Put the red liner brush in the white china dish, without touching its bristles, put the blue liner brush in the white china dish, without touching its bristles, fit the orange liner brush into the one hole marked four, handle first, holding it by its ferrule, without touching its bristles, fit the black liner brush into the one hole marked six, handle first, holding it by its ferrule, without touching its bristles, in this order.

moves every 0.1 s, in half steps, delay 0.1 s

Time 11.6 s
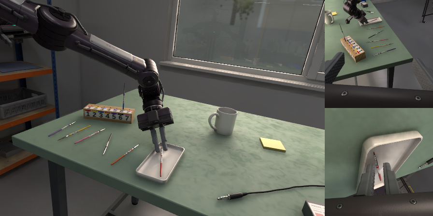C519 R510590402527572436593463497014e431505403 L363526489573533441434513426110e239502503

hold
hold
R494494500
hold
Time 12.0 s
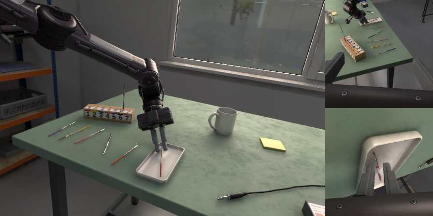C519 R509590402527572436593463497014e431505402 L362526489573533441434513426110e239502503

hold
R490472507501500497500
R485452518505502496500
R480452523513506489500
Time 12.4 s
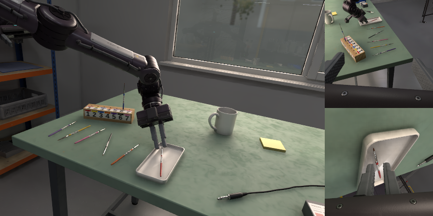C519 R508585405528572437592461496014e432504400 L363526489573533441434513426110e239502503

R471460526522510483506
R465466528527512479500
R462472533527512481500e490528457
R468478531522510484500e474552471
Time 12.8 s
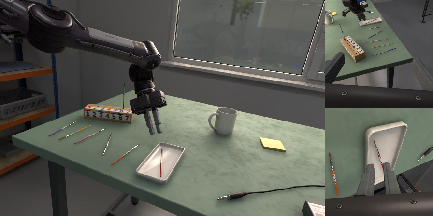C519 R502578412535578449585450482014e432507389 L362526489573533441434513426110e239502503

R475484521515508489500e469558483
R479488513513508489500e467552490
R479488513513506489500e468546491
R473486519517508486500e462548491
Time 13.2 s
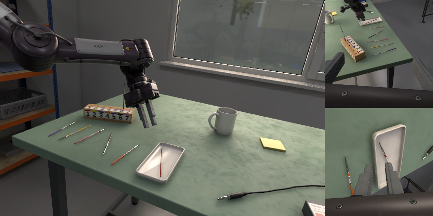C519 R498575416539581456579446471020e425519385 L363526489573533441434513426110e239502503

R466482530524510482500e451552486
R459478534527512479500e450550481
R459478534526512477500e455540472
R459480536527512479500e465526463
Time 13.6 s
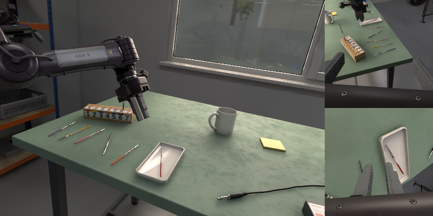C519 R491571423548581468567442454020e414530380 L362526489573533441434513426110e239502503

R459482536527512479500e474516458
R462484538529512478500
R462484538529512478500
R462482538527510479500
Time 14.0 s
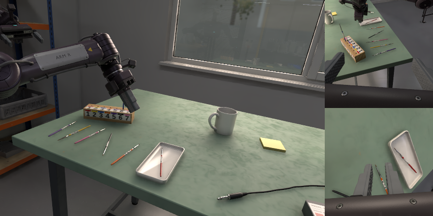C519 R482567432559578480553444436020e410532371 L362526489573533441434513426110e239502503

R462484538527510479500
R462484538529512478500
R462484538529512478500
R462486538527510479500
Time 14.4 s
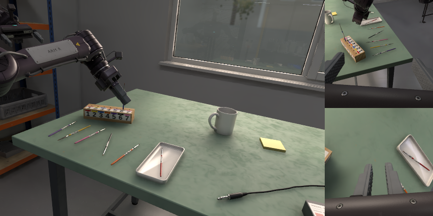C519 R474564441570570490537451421020e414527364 L362526489573533441434513426110e239502503

R462486539527510479500
R462486539527512479500
R462486539529512480500
R462486539529510480500
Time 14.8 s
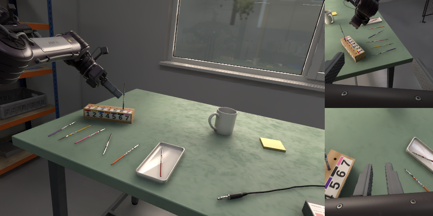C519 R466562450580559496523464410020e424517365 L362526489573533441434513426110e239502503

R462486538527510479500
R464488539527512479500
R465490541527512479500
R465490543527510479500
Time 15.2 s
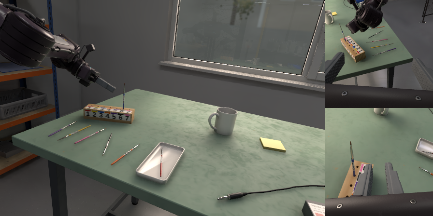C519 R459559459589545500509481402020e430511376 L362526489573533441434513426110e239502503

R470490543527510479500
R479492540524510482500
R490496533520508485500
R495498518512504492500
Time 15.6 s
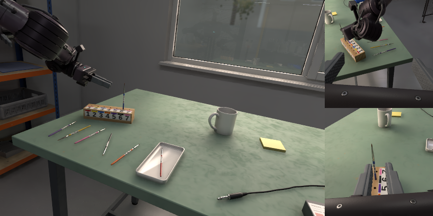C519 R455558468595532500501498400020e431510389 L362526489573533441434513426110e239502503

hold
R499500498500500500500
hold
hold
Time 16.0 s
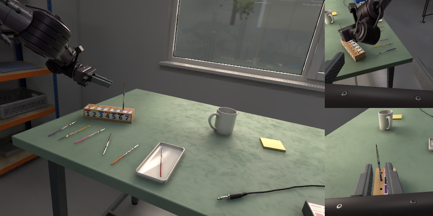C519 R454558468595531500500500400020e431510391 L362526489573533441434513426110e239502503

R519504500
R544514500498500501500
R552516500
R544514500498500501500
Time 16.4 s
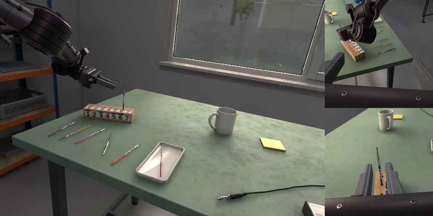C519 R462560469595531500500499400020e432507392 L362526489573533441434513426110e239502503

R534508500
R525506498
R514504498
hold
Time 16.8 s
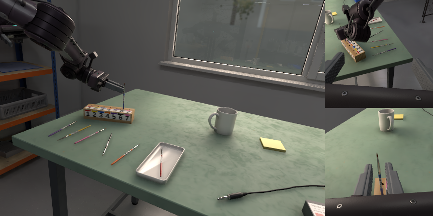C519 R468562469595531500500499400020e433505393 L362526489573533441434513426110e239502503

hold
R497498497500500500480
hold
R497498499
hold
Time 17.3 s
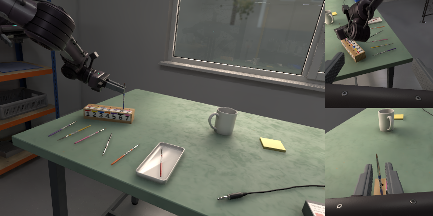C519 R468562469595531500500499400020e433505393 L362526489573533441434513426110e239502503

hold
hold
hold
hold
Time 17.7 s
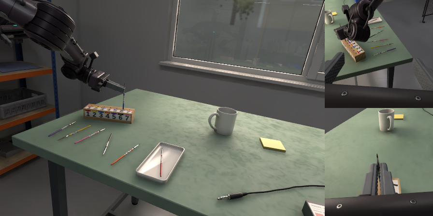C519 R468562469595531500500499400004e433505393 L362526489573533441434513426110e239502503

hold
R499480498
R499458498
R497444499
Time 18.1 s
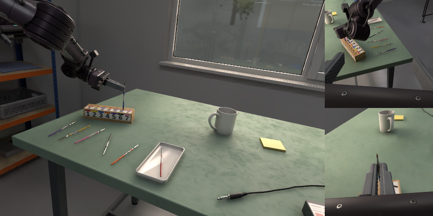C519 R468558469595531500500499400004e433505391 L362526489573533441434513426110e239502503

R499442498
R500460500500500500500
hold
hold
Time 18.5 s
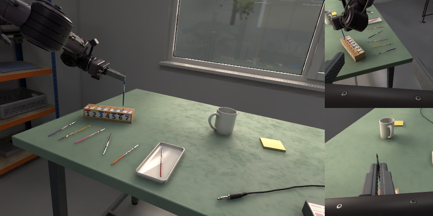C519 R468550469595532500500498400004e434505388 L362526489573533441434513426110e239502503

hold
hold
R499498496
R501500496
hold
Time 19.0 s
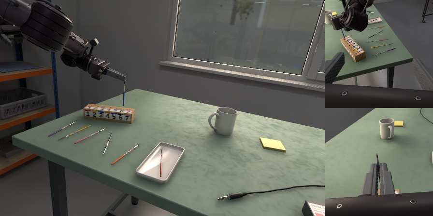C519 R468550469595531500500498400004e434505388 L362526489573533441434513426110e239502503

hold
R512494484492494507500
R524488465483488514500
R531490452478484517500
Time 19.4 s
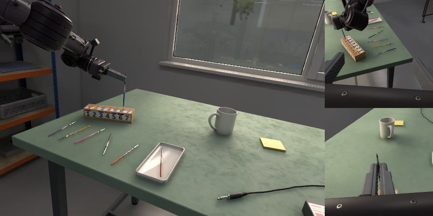C519 R471549466593536502505492400004e434504382 L362526489573533441434513426110e239502503

R535498447476484518500
R537504446475482519500
R536508449475482519500
R536510449475482519500
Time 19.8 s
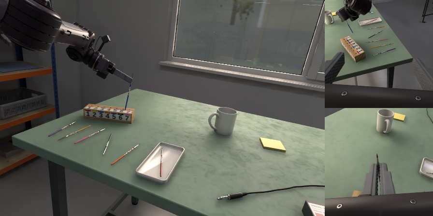C519 R480550454586550506520476405004e433502368 L362526489573533441434513426110e239502503

R535514447475482519500
R533516447475484519500
R533518447475484521500
R534518449475482521500
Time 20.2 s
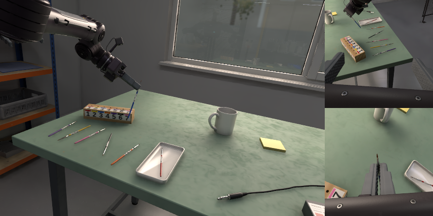C519 R487554445579562506535464414004e434495360 L362526489573533441434513426110e239502503

R534520449475482519500
R532522450475484519500
R532522450475482521500
R532524450475482521500
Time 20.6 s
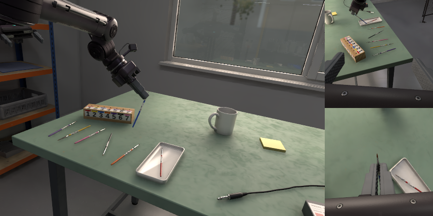C519 R495559433567574502552455428004e434489357 L362526489573533441434513426110e239502503

R532524450475482519500
R530524450475482519500
R531526452475484519500
R531528452475482519500
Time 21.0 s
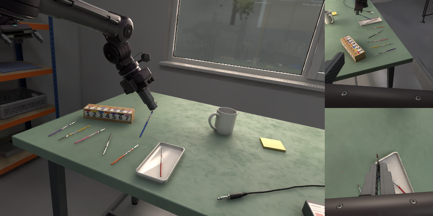C519 R502565422556583496568452445004e435489358 L363526489573533441434513426110e239502503

R529530453475482519500
R529532453475482519500
R530534455475482519500
R528534457475484519500
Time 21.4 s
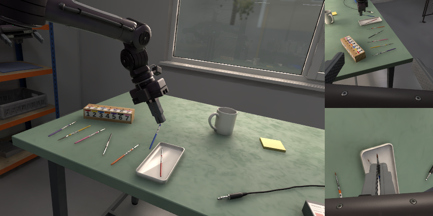C519 R510572412544589486582454465004e436493364 L363526489573533441434513426110e239502503

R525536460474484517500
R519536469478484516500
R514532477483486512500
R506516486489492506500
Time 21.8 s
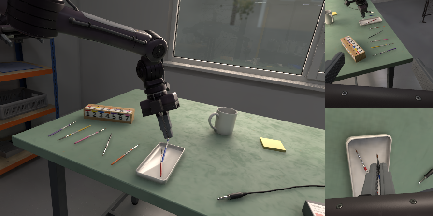C519 R516582404533591474591462484004e436497376 L363526489573533441434513426110e239502503

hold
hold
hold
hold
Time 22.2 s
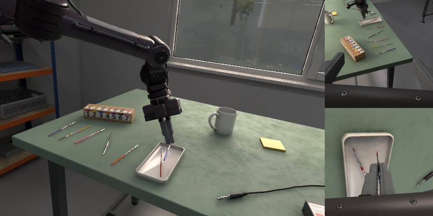C519 R516582403533590472592462486004e436498377 L362526489573533441434513426110e239502503

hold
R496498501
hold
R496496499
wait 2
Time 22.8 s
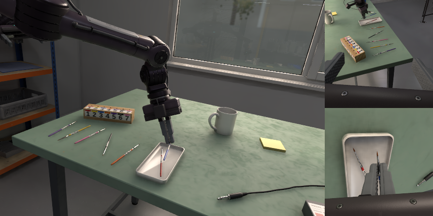C519 R516582404533590472592462486004e436498377 L362526489573533441434513426110e239502503

hold
R496512499502498499500
R496526499506496500500
R495528497506496500500
R497520499
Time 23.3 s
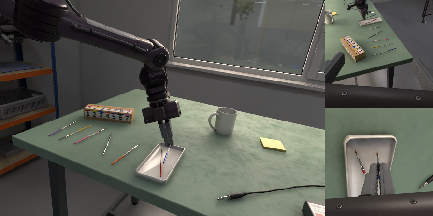C519 R516586404533591475592463487004e436499376 L362526489573533441434513426110e239502503

R497518499502498499500
R496514499502498499510
R496506499
hold
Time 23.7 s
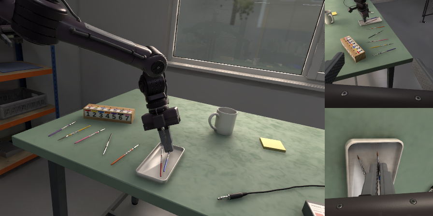C519 R516591404534591477592463487004e435500376 L363526489573533441434513426110e239502503

hold
hold
hold
hold
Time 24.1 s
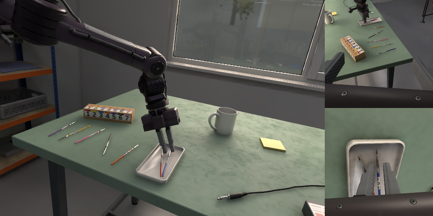C519 R516591404534591477592463487014e435500376 L362526489573533441434513426110e239502503

hold
R492474501
R484456503503502501500
R468460500510506505500
R450476495518512511506
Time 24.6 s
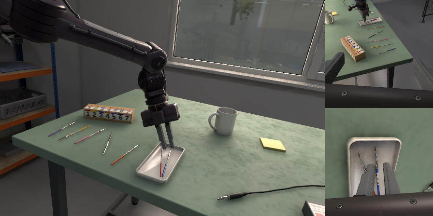C519 R514585404533592479592464485014e436497371 L363526489573533441434513426110e239502503

R442482496524514515500
R440482503526514515500
R440484511526516515500
R440488515526516517500
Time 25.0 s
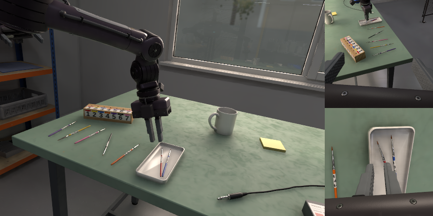C519 R502581404522597492593477471020e435492360 L362526489573533441434513426110e239502503

R442494523526514517500
R447500525526514515500
R457510522523512512500
R469518514518510511500e494504489
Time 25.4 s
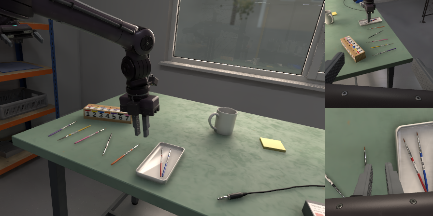C519 R490581410510599511590495457020e433486353 L362526489573533441434513426110e239502503

R481512506511506507500e497510497
Re497506499
hold
hold
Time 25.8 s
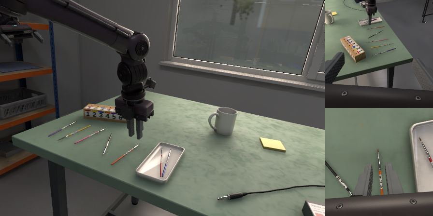C519 R488583411508599515589500454020e433487352 L363526489573533441434513426110e239502503

R498518501
R498538501
R497538503
R499528503
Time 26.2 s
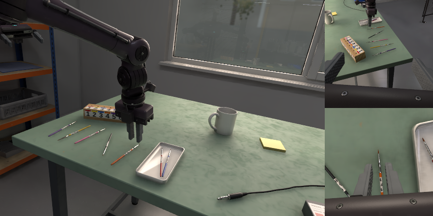C519 R488590412507599515589500455020e433492354 L363526489573533441434513426110e239502503

R498522501
R497516499
R497506499
hold
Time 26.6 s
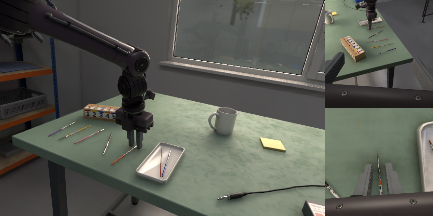C519 R488594412507599515589500455020e432495356 L362526489573533441434513426110e239502503

hold
R497498499500500500480
hold
hold
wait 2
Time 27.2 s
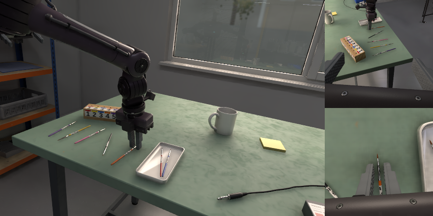C519 R488594412507599515589500455004e432495356 L363526489573533441434513426110e239502503

hold
hold
hold
R496488499
R497470499
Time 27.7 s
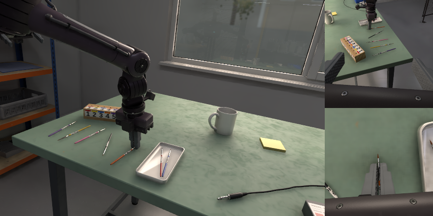C519 R488593412507599515589500455004e432494355 L363526489573533441434513426110e239502503

R497456497
R495452497
R496462499
R497480499
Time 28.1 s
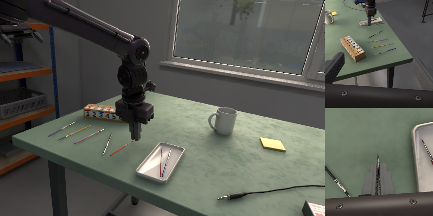C519 R488584412508599515589500455004e433488353 L362526489573533441434513426110e239502503

hold
hold
hold
R492482509513498496500
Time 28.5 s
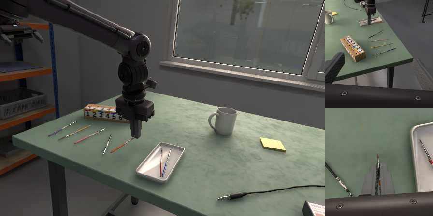C519 R488584412507599515589500455004e433488353 L363526489573533441434513426110e239502503

R485464519525496492500
R476454531531492492500
R471454539535490491500
R469454541535490493500
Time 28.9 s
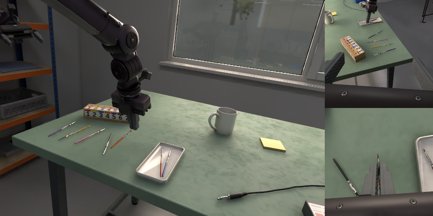C519 R485576418512593536591503460004e432467348 L362526489573533441434513426110e239502503

R469456541535492493500
R471458541537492492500
R471460541537492492500
R472460543537492492500
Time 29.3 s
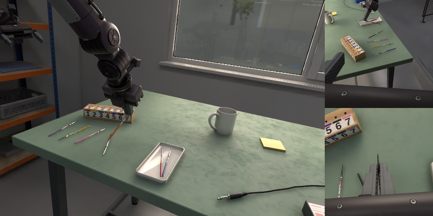C519 R479567428514579560594508467004e430457348 L362526489573533441434513426110e239502503

R470462545535492491500
R470464545535490491500
R470464545535490491500
R469466546535492493500
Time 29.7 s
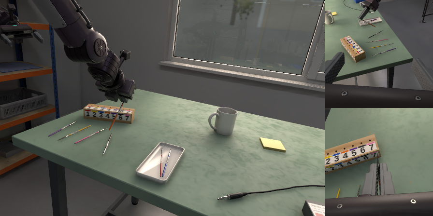C519 R472558439514557581597509477004e430458347 L362526489573533441434513426110e239502503

R469468548537492492500
R469470548537492490500
R469470548535492491500
R469472548535492491500
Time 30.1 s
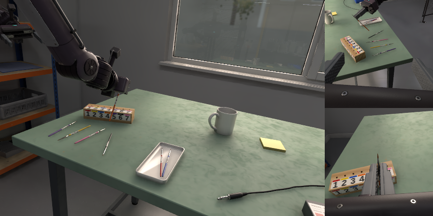C519 R466553448512535593598508485004e431467346 L363526489573533441434513426110e239502503

R467474548535492491500
R467476548535492493500
R468480550535492493500
R466486551535492491500
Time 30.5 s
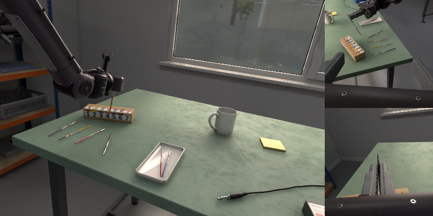C519 R459548461506505600600504494004e432483348 L362526489573533441434513426110e239502503

R466492551533492491500
R472500543529492493500
R476508531523494495500
R486508515514498498500
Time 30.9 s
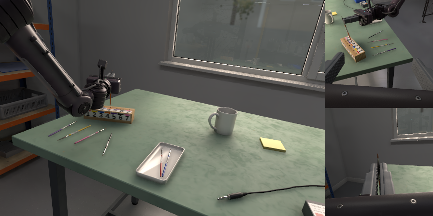C519 R454548469501487599600500499004e429501354 L362526489573533441434513426110e239502503

R493502504
hold
hold
hold
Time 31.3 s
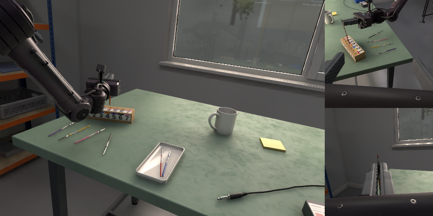C519 R454549470501484599600500499004e428503354 L362526489573533441434513426110e239502503

hold
R500500500
R501504497501500497500
R499506498503500497500
R497508499
